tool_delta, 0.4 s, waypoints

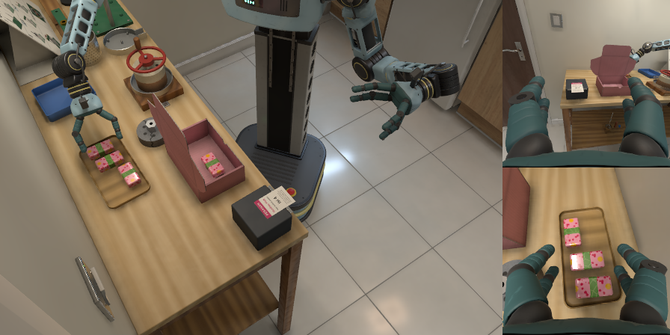R -450 978 821, 30 74 -60, -90 1 -44, 87, tips 19 -52 131, 19 52 131, -19 52 131, -19 -52 131. L 274 825 772, -91 7 -42, -42 -6 91, 112, tips 19 66 131, 19 -66 131, -19 -66 131, -19 66 131. Base. Camera 1070, -2 81 59, 100 2 0

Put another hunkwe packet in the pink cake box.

R483503558500500500501t500500500i500500500m500500500r500500500 L500499500
